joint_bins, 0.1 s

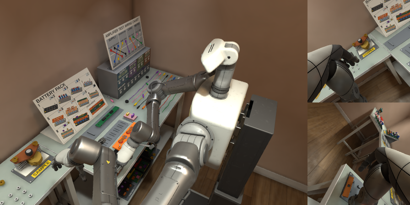R joints 60 16 -94 118 16 -61 34, 398 188 50, 33 2 -94, 4 100 3, 45, tips 12 9 134, 17 93 136, 7 47 80, -11 43 71. L joints -15 97 6 144 54 -58 64, 463 402 247, 0 0 -100, -100 0 0, 104, tips 9 10 133, 25 -112 135, 7 -113 135, -11 -113 131. Torso joints 753. Base. Camera -19 739 1013, 33 -71 -62, -89 -46 5

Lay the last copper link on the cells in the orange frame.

128 128 128 127 128 128 128 110 128 128 128 128 128 128 128 128 128 128 128 128 128 128 128 128 128 128 128 255 128 128 128 128 128 128 128 128 128 128 128 128 128 128 128 128
